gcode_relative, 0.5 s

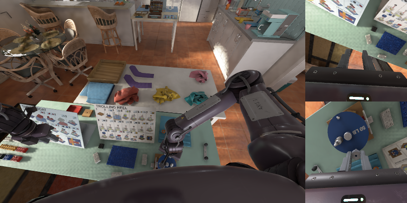R 254 -121 158, 0 0 -100, 60 80 0, 22. L 369 451 322, 0 0 -100, 4 -100 0, 31. Base. Camera 129 -9 853, 60 -9 -79, -15 -99 0

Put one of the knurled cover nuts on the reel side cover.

T1 G91 G1 X0.0 Y0.1 Z-19.0 A0.0 B0.0 C0.0 S17.9
